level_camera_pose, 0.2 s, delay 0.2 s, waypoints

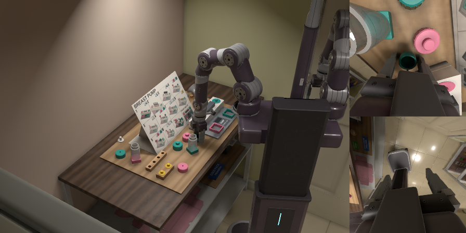R 732 1110 1716, 0 100 0, 100 0 -9, 94. L 130 1365 1712, 0 100 1, -36 -1 93, 60. Base. Camera 2250, 0 58 81, 100 0 0
R683778679500600500600500491094 L532841678500600501464499593060 B500500500

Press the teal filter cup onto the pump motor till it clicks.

L532841678500600501464499593033
